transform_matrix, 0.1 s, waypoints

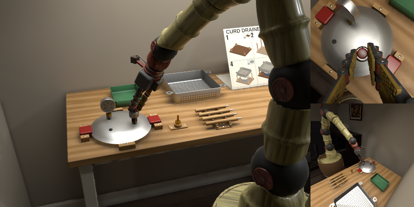R 538 -266 117, 47 -11 -88, -23 -97 0, 22. Base. Camera 87 630 664, 34 -81 -48, -93 -37 -2
matrix: 0.855 -0.228 0.467 0.538 -0.202 -0.974 -0.105 -0.266 0.478 -0.004 -0.878 0.117; gripper: 0.022
base: 0.000 0.000 0.000

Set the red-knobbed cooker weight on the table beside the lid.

matrix: 0.856 -0.229 0.463 0.539 -0.204 -0.973 -0.105 -0.266 0.475 -0.004 -0.880 0.129; gripper: 0.017
